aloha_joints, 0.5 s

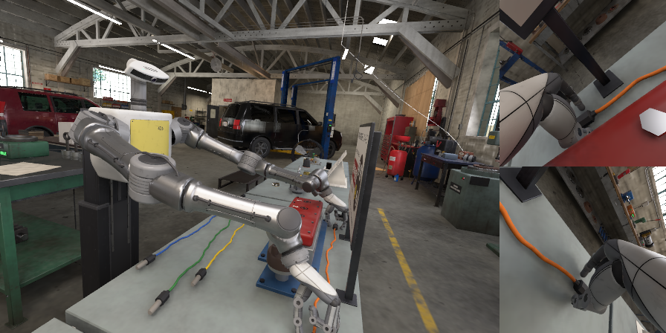R joints 71 35 -66 36 -133 53 -158, 865 -321 20, -2 -37 -93, 100 -4 -1, 22, tips 14 24 134, 17 77 135, 7 47 80, -11 44 71. L joints 61 31 -45 42 45 -51 20, 886 339 20, 0 7 -100, -100 2 0, 22, tips 14 -24 134, 16 -78 135, 7 -47 80, -11 -43 71. Torso joints 739. Base. Camera 871 -805 461, -34 92 -18, 93 36 8
[1.068, 0.533, -0.788, 0.731, 0.787, -0.894, 0.344, 0.21, 0.014, -0.024, 0.134, 0.016, -0.078, 0.135, 0.007, -0.047, 0.080, -0.011, -0.043, 0.071, 1.239, 0.607, -1.148, 0.622, -2.314, 0.917, -2.750, 0.21, 0.014, 0.024, 0.134, 0.017, 0.077, 0.135, 0.007, 0.047, 0.080, -0.011, 0.044, 0.071, 0.739, 0.000, 0.000, 0.000]

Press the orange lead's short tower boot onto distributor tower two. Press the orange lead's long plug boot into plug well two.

[1.068, 0.533, -0.788, 0.731, 0.786, -0.894, 0.346, 0.15, 0.015, -0.028, 0.134, 0.016, -0.074, 0.135, 0.007, -0.047, 0.080, -0.011, -0.043, 0.071, 1.239, 0.606, -1.148, 0.621, -2.315, 0.917, -2.748, 0.14, 0.015, 0.030, 0.134, 0.017, 0.074, 0.135, 0.007, 0.047, 0.080, -0.011, 0.044, 0.071, 0.739, 0.000, 0.000, 0.000]
